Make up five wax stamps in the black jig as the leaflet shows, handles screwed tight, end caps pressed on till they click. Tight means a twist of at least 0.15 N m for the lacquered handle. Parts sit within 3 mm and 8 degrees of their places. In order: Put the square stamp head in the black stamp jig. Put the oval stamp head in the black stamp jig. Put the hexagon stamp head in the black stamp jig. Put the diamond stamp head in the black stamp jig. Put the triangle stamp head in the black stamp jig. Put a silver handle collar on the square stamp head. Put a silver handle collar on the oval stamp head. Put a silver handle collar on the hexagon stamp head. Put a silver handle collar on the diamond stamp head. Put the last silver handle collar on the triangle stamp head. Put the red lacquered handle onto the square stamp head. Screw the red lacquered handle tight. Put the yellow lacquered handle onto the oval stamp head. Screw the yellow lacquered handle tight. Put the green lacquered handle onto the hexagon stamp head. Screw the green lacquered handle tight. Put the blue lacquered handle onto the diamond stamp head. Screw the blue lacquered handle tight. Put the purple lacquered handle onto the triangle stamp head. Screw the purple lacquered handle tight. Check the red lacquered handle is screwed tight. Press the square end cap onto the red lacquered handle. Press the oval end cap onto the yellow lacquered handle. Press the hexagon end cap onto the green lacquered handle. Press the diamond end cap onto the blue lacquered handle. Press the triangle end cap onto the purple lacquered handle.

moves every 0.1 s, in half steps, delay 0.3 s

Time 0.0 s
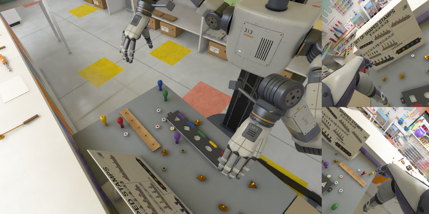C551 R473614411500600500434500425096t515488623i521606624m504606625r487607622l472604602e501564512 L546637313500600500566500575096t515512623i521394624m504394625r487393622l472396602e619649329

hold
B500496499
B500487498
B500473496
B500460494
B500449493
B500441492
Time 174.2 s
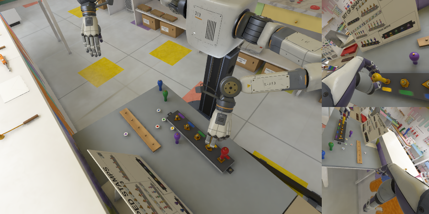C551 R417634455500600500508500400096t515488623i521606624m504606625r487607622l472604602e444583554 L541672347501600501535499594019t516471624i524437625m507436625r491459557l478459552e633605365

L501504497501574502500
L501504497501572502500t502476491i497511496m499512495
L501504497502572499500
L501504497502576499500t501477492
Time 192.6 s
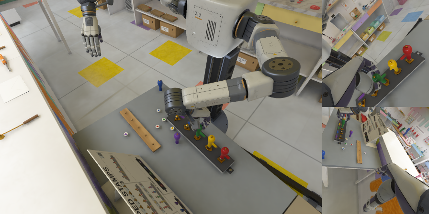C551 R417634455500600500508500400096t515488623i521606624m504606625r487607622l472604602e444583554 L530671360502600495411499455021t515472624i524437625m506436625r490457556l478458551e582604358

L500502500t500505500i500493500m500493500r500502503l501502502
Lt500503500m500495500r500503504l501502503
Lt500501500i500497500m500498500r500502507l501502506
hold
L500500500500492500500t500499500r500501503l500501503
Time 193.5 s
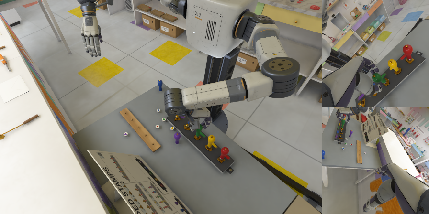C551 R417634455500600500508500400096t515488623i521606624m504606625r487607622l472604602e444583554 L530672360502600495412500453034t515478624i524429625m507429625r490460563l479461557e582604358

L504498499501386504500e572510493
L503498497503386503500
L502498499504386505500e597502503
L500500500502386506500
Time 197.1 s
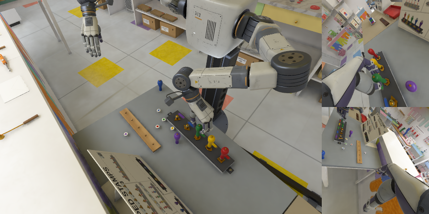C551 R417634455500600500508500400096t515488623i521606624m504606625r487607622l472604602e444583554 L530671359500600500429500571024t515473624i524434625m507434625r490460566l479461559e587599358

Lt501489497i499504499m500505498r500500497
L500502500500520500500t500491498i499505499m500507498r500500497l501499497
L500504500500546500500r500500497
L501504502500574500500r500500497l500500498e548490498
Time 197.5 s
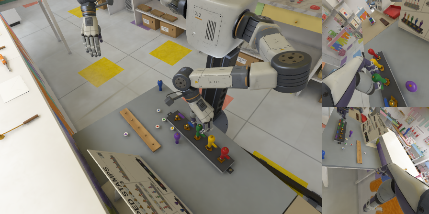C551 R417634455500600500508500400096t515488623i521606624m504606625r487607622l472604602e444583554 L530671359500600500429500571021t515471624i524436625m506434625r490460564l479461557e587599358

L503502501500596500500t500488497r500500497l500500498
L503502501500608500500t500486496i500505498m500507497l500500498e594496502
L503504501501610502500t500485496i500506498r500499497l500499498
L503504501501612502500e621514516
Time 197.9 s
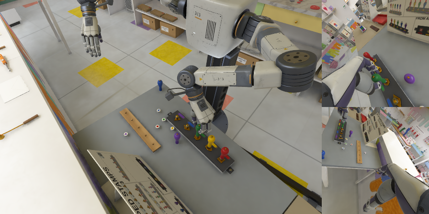C551 R417634455500600500508500400096t515488623i521606624m504606625r487607622l472604602e444583554 L530672360500600500453500588021t516471624i523436625m506435625r490460561l479460554e592598358

L503502501500610500500i499505499l500499499
L503502501500604500500r499499499l500499499
L502502499501596502500
L504502499501588502500e562514524
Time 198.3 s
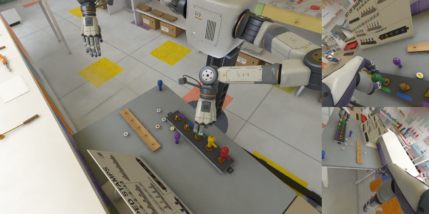C551 R417634455500600500508500400096t515488623i521606624m504606625r487607622l472604602e444583554 L530672360500600500530500595020t516471624i524437625m506435625r490459557l479459552e614598359

L504504499501580502500t499486496r500498499
L502504499501572502500
L501502497501568502500
L503502497502568499500e506516500
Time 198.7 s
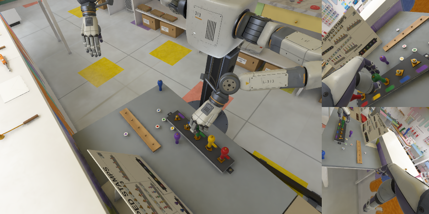C551 R417634455500600500508500400096t515488623i521606624m504606625r487607622l472604602e444583554 L531672360501600500584499554020t516470624i524436625m506435625r490458557l478458551e631603365

L503502497502570499500
L501504497503570501500
L499502498501576502500
L501502497500586500500
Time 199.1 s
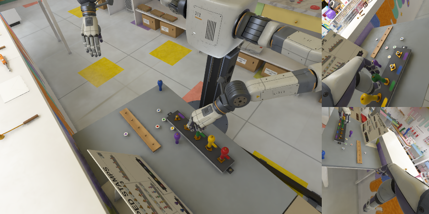C551 R417634455500600500508500400096t515488623i521606624m504606625r487607622l472604602e444583554 L531672360501600500600499506020t515470624i524437625m506434625r490457556l478458551e634604366

L501502497502596499500
L499504498502604499500e413500472
L499504498502608499500
L499502498499612498500e394496478
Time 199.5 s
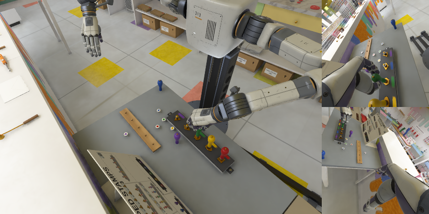C551 R417634455500600500508500400096t515488623i521606624m504606625r487607622l472604602e444583554 L531672360500600499588500452020t515470624i524437625m506434625r490457556l478458551e628606363

L499502498499612498500
L499502498501612497500e399498492
L499502498501610497500
L499502498499612498500e411492502
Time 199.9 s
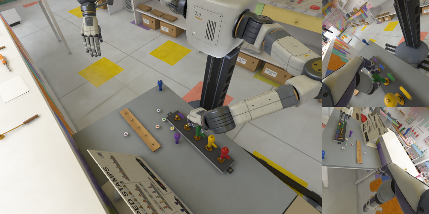C551 R417634455500600500508500400096t515488623i521606624m504606625r487607622l472604602e444583554 L531672360499600500531500405020t515470624i524437625m506434625r490457556l478458551e611606358

L498502501499612498500
L498502501499610498500e437486508
L498502501499592498500t498486496
L499502498497550497500
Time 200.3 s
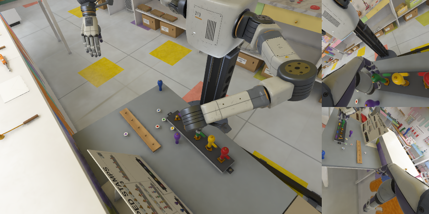C551 R417634455500600500508500400096t515488623i521606624m504606625r487607622l472604602e444583554 L531672359499600501453500412020t515470624i524437625m506434625r490457556l478458551e592606357

hold
L502502499499502498500
hold
hold
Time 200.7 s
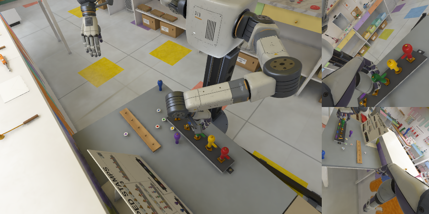C551 R417634455500600500508500400096t515488623i521606624m504606625r487607622l472604602e444583554 L531672359500600500411500454020t514470624i524437625m506434625r490457556l478458551e583604358

L500502500t500493498i499503499m500505499
Lt500499500i500501500m500501500
Lt500502500i500498500m500498500
Lt500504500i500496500m500496500
Lt500504500i500495500m500495500
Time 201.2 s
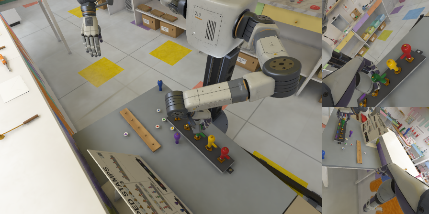C551 R417634455500600500508500400096t515488623i521606624m504606625r487607622l472604602e444583554 L531672359500600500411500455020t514470624i524437625m506434625r490457556l478458551e583604358

Lm500497500
Li500497500m500499500r500501501l500500501
Li500498500r500502503l500500503
L500500500500496500500t501501500r500501503l500501503
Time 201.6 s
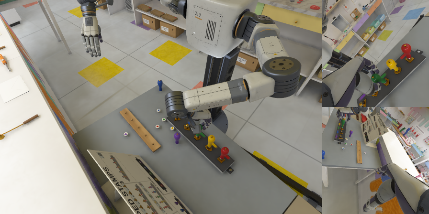C551 R417634455500600500508500400096t515488623i521606624m504606625r487607622l472604602e444583554 L531672359500600500411501455028t514475624i524433625m506430625r490457556l478458551e583604358

L500500500500486500500i500499500r500502506l501502505
L500500500500462500500r500500504l500501503
L502500499500426500500r500501503l500500503e530506495
L502500499501398502500r500500502l500500502
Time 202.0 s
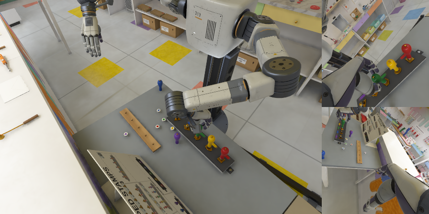C551 R417634455500600500508500400096t515488623i521606624m504606625r487607622l472604602e444583554 L531672359500600500411501455031t514476624i524430625m506429625r490458558l478459553e583604358

L502498499499388503500r500500502e570504494
L503498501500386500500r500500502
L501498502500386500500r500500502l501500501
L501498502501386502500t500501500e600504506
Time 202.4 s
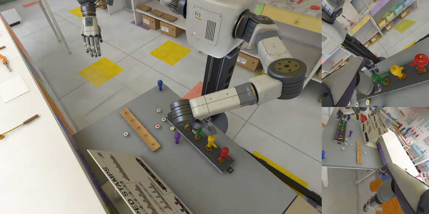C551 R417634455500600500508500400096t515488623i521606624m504606625r487607622l472604602e444583554 L531672359500600500442500419032t515477624i524430625m506429625r490459563l478460557e589605357

L501498502501386502500
L501498502501384502500l500501501e603496520
L501498502499384503500
L499498503499392503500
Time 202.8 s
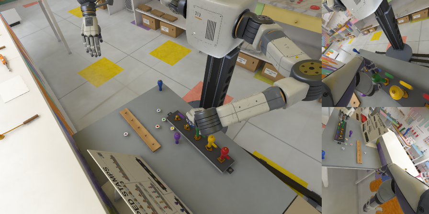C551 R417634455500600500508500400096t515488623i521606624m504606625r487607622l472604602e444583554 L531672360501600500519499402032t515477624i524430625m506429625r490459565l479460559e607607357

L499498503499406503500
L498500501501418502500e545492520
L498500501501422502500
L499500503501426502500
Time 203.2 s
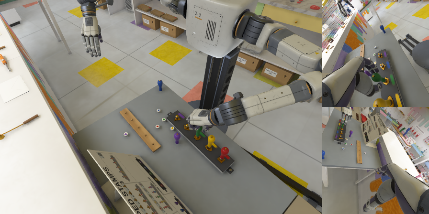C551 R417634455500600500508500400096t515488623i521606624m504606625r487607622l472604602e444583554 L531672360501600500585499447033t515477624i524430625m506429625r490459566l479461560e626606362

L501500502500428500500e520514508
L499498503500428500500e507524502
L500500500500422500500
L497500499498418501500
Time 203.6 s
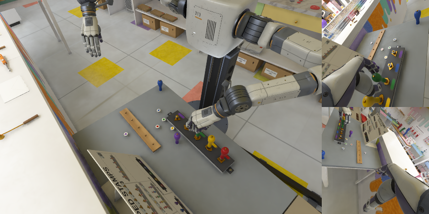C551 R417634455500600500508500400096t515488623i521606624m504606625r487607622l472604602e444583554 L531672360500600501600500501033t515477624i524430625m506429625r490459566l479461560e634605366

L497498499498412501500
L497500499500402500500
L497500499499392498500
L497500499499388498500e384484467
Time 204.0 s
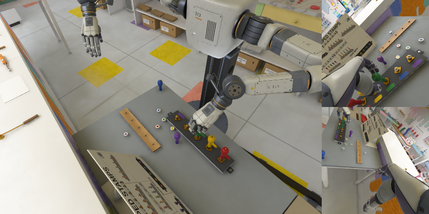C551 R417634455500600500508500400096t515488623i521606624m504606625r487607622l472604602e444584554 L531672360500600501585499553033t515477624i524430625m506429625r490459566l479461560e633608365

L497500499499386498500
L497500499499386498500e379494484
L498502501501386497500e391494492
L500502500501384497500e393474503
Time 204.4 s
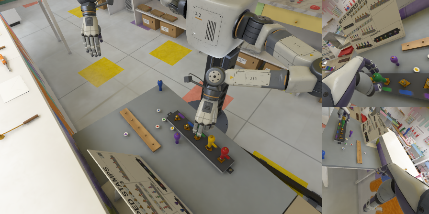C551 R417634455500600500508500400096t515488623i521606624m504606625r487607622l472604602e444583554 L531672360499600501525500597033t515477624i524430625m506429625r490459566l479461560e616606359

L500500500501406496500e418458508
L500498500501448496500
hold
hold
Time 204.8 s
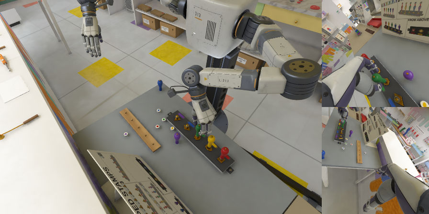C551 R417634455500600500508500400096t515488623i521606624m504606625r487607622l472604602e444583554 L530672360498600500447499585033t515477624i524430625m506429625r490459566l479461560e594604357

hold
L500500500
Lt500496500i500504500m500505500
hold
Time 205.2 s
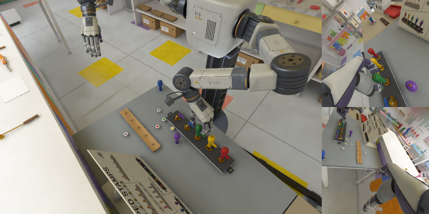C551 R417634455500600500508500400096t515488623i521606624m504606625r487607622l472604602e444583554 L530672360500600500429500570033t515477624i524430625m506429625r490459566l479461560e588600358

Lt500496500i500504500m500505500
Lt500496500i500504500m500505500
Lt500496500i500504500
Lt500499500i499500500m500501500
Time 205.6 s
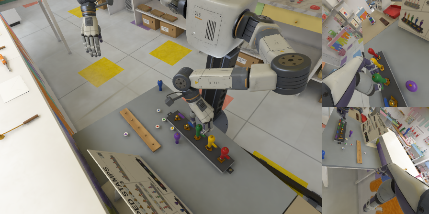C551 R417634455500600500508500400096t515488623i521606624m504606625r487607622l472604602e444583554 L530672360500600500429500571027t515475624i524432625m506433625r490459566l479461560e588600358

Lt501494498i499501499m500502498r500500499l500500499
Lt501488497i499504499m500505498r500500497l501500497
L500500500500504500500t501487496i500506498m500506497
L500500500500524500500t501487497i500507499m500507498r500500497l501499497
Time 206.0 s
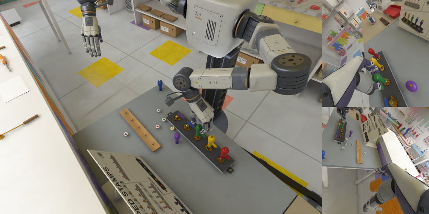C551 R417634455500600500508500400096t515488623i521606624m504606625r487607622l472604602e444583554 L530672360500600500429500571023t515473625i524435625m506436626r490459566l479461560e588600358

L498502501500552500500t500490498i499506499r500500497l501499497e527490499
L501502502501580502500t500491498i499505499m500506498
L501502502501600502500t500490497r500500497l500500498e577488502
L502504499500608500500t500488497i499505498m500506498l500500498
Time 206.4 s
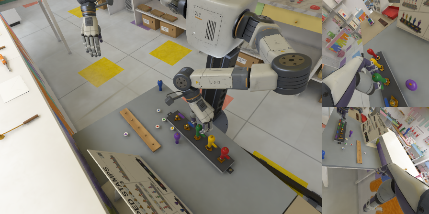C551 R417634455500600500508500400096t515488623i521606624m504606625r487607622l472604602e444583554 L530672360500600500434500575021t516471624i524436625m506436625r490459563l479461557e589600358

L500502500500610500500t500486496i499506498m500507498r500499497l500500498
L500502500500610500500t500485496l500499498e616516516
L502502499501608502500
L502502499501602502500m500507497r499499498l500499499
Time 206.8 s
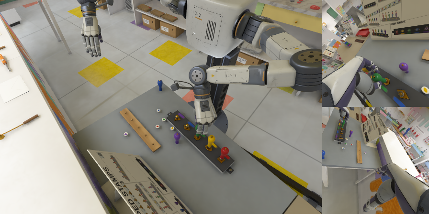C551 R417634455500600500508500400096t515488623i521606624m504606625r487607622l472604602e444584554 L530672360500600500495500600021t516472624i524436625m506436625r490460559l479460554e603598358

L502502499501594502500e578518527
L500502500501586502500
L499502498501576502500
L501502497503570501500
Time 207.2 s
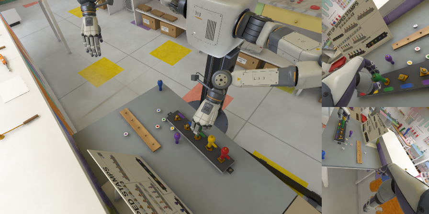C551 R417634455500600500508500400096t515488623i521606624m504606625r487607622l472604602e444583554 L530672360501600500566499575020t516471624i523436625m506436625r490458557l479459552e626602362

L501502497503568501500
L499502498500568500500e501520497
L499502498498572501500
L499502498500576500500t499487497m500506498r500499499l500499499e481528488
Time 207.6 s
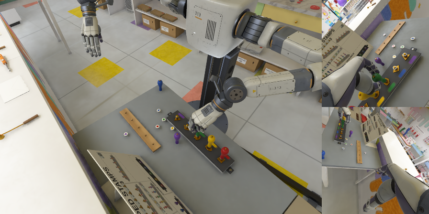C551 R417634455500600500508500400096t515488623i521606624m504606625r487607622l472604602e444583554 L531672360501600500596499527020t516471624i523436625m506436625r490458556l478459551e634604366

L499502498500584500500t499486496m500507498
L500502500500592500500
L500502500500600500500
L498502501502608499500m499508497
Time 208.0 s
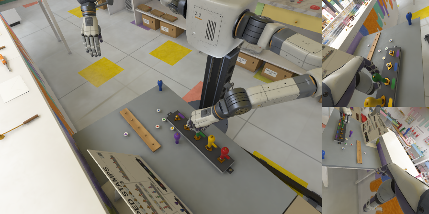C551 R417634455500600500508500400096t515488623i521606624m504606625r487607622l472604602e444583554 L530672360501600500597499477020t516471624i524436625m506436625r490458556l478459551e632608364

L497502499502610499500
L497502499500612500500
L500502500497612499500e398494488
L500502500497610499500e400482494
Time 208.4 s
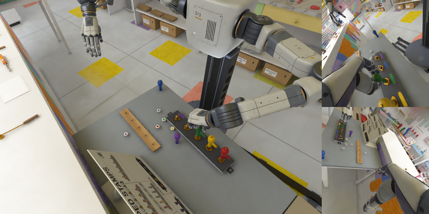C551 R417634455500600500508500400096t515488623i521606624m504606625r487607622l472604602e444583554 L531672360500600500559500419020t515471624i524436625m506436625r490457555l478458550e619611359

L500502500497612497500
L500502500497612497500e420490503
L499502498497612497500
L499502498497608499500e441470508
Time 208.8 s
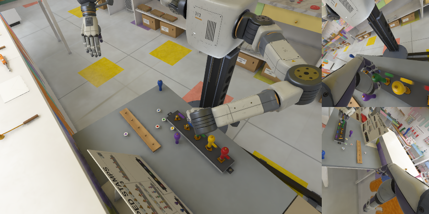C551 R417634455500600500508500400096t515488623i521606624m504606625r487607622l472604602e444583554 L530672360499600501484500401020t515471624i523436625m506436625r490457555l478458550e599610356

L499502498499576498500
L499502498497534497500e481480505
L501502497
hold
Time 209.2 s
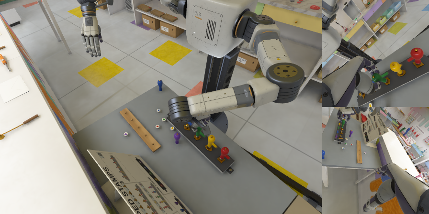C551 R417634455500600500508500400096t515488623i521606624m504606625r487607622l472604602e444583554 L530672360499600501418500442020t515471624i523436625m506437625r490457555l478458550e585607357

Lt499488497i500505499m500506498
Lt500495499i500502500m500503499
Lt500501500i500499500m500499500
Lt500503500i499497500m500497500
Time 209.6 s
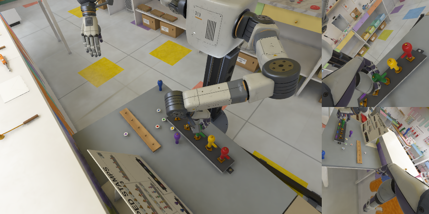C551 R417634455500600500508500400096t515488623i521606624m504606625r487607622l472604602e444583554 L530672360500600501411500455020t515471624i523436625m506437625r490457555l478458550e583605358

Lt500505500i500495500m500495500
L499500498i500496500
Lm500496500
L500498500500500500500t500501500r500501502l500501501
Li500499500r500502506l500501504
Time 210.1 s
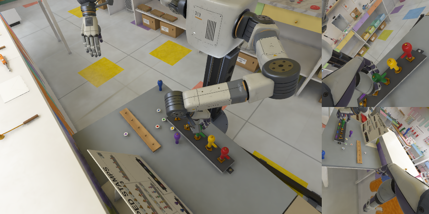C551 R417634455500600500508500400096t515488623i521606624m504606625r487607622l472604602e444583554 L530673360500600500411500455026t515474624i523433625m506433625r490457555l478458550e583605358

L500500500500492500500r500501505l501502507
L502500499500480500500m501500500r500501507l501502506
L501500497500448500500l500500502
L502500499500412500500r500501504l500500502e538506495
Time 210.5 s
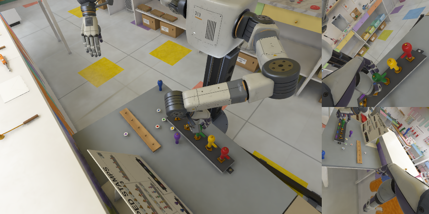C551 R417634455500600500508500400096t515488623i521606624m504606625r487607622l472604602e444583554 L530672360500600500411500455032t515477624i524430625m506430625r490459558l478459552e583605358

L502500499500392500500r500500502
L502498499500386500500e573504495
L502498499501384502500r500500501
L502498499501386502500l501501501e597500503
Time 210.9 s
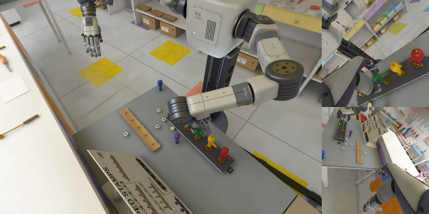C551 R417634455500600500508500400096t515488623i521606624m504606625r487607622l472604602e444583554 L530672360500600500432500427032t515477624i524430625m507429625r490460564l478460557e587606357

L503498501501384502500
L501498502501386502500
L501498502501386502500e606502523
L500498500500386500500
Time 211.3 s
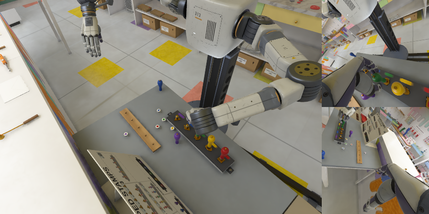C551 R417634455500600500508500400096t515488623i521606624m504606625r487607622l472604602e444583554 L530672359500600500497500400032t515477624i524430625m507429625r490460566l478460559e603607357

L499498503499398503500
L499500503499410503500e562494524
L499500503499420503500
L499500503498426501500
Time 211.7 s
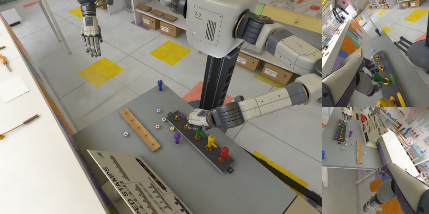C551 R417634455500600500508500400096t515488623i521606624m504606625r487607622l472604602e444583554 L531672360501600500571500430032t515477624i524430625m507429625r490460566l479461559e624607361

L499500503500426500500
L499498503500428500500e512512504
L498500501500428500500
L499500498500424500500
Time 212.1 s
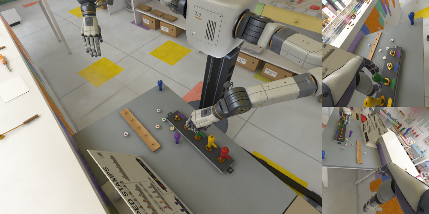C551 R417634455500600500508500400096t515488623i521606624m504606625r487607622l472604602e444583554 L531672360501600500600499493032t515477624i524430625m507429625r490460566l479461559e634606365

L497498499499420503500
L498498501498412501500
L498500501500400500500e421484471
L497500499500390500500
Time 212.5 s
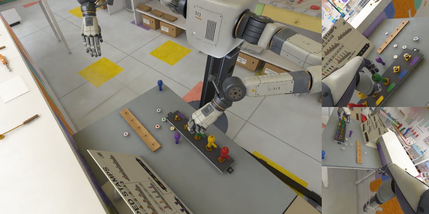C551 R417634455500600500508500400096t515488623i521606624m504606625r487607622l472604602e444583554 L531672360501600501589499545032t515477624i524430625m507429625r490460566l479461559e634608365

L497500497499386498500
L497500499501384497500e371490478
L498502501501386497500
L498502501501388497500e390490497
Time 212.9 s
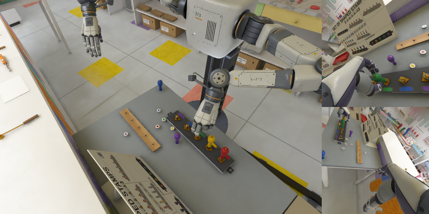C551 R417634455500600500508500400096t515488623i521606624m504606625r487607622l472604602e444584554 L531672360499600501549500587032t515477624i524430625m507429625r490460566l479461559e620606360

L501502502501388496500e398464507
L500498500501418496500e429454511
L500496500501460497500
hold
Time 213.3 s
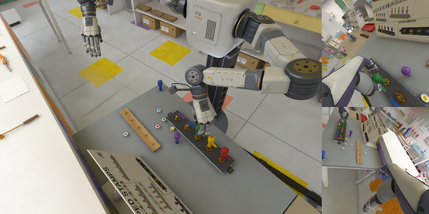C551 R417634455500600500508500400096t515488623i521606624m504606625r487607622l472604602e444583554 L530672360498600500460499592032t515477624i524430625m507429625r490460566l479461559e596605357

hold
hold
hold
Lt500495500i500504500m500505500
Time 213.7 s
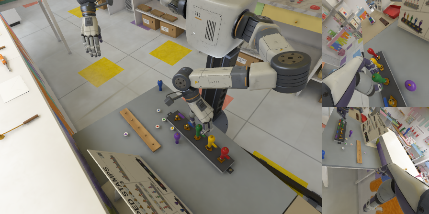C551 R417634455500600500508500400096t515488623i521606624m504606625r487607622l472604602e444583554 L530672360500600500429500571032t515477624i524430625m507429625r490460566l479461559e588599358

hold
Li500504500m500505500
Lt500496500i500505500m500505500
Lt500501500m499500500
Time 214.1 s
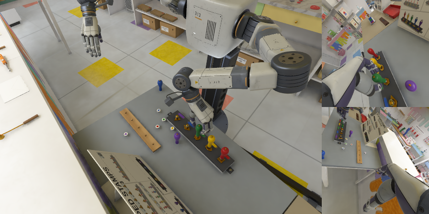C551 R417634455500600500508500400096t515488623i521606624m504606625r487607622l472604602e444583554 L530672360500600501429500571031t515476624i524430625m507430625r490460566l479461559e588599358

Lt500499500i499500500m500502499
Lt501487496i499504498m499506497r500500498l500500499
Lt502478493i499508497m500510496r500500497l500500497
L500502500500508500500l501500497
